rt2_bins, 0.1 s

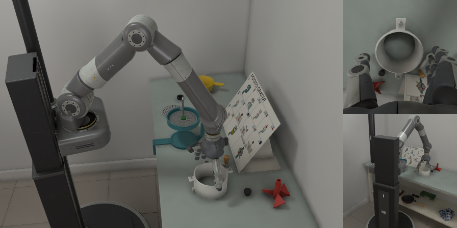R 534 -229 105, 0 0 -100, 2 100 0, 152, tips 0 -93 176, 30 91 178, 0 91 178, -30 91 178. Base. Camera 109 -1257 1212, 20 78 -60, 96 -27 -3

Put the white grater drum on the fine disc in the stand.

0 128 128 122 128 128 128 0 128 128 128 128 128 128 128 128 128 128 128 128 128 128 128
